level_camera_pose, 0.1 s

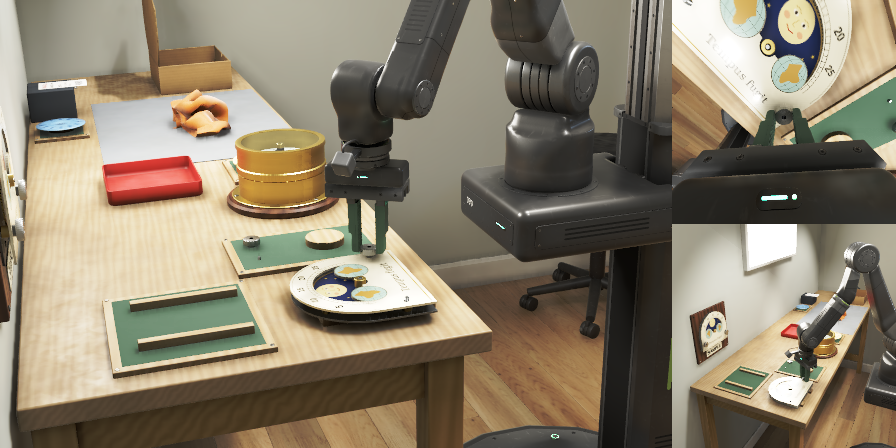R 28 515 1311, 0 100 0, -96 0 29, 24. Base. Camera 564, -1 35 94, 100 4 0
R507629578500600500404500529024 B500500500

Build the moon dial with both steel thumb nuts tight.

R507629578500600500430500571000
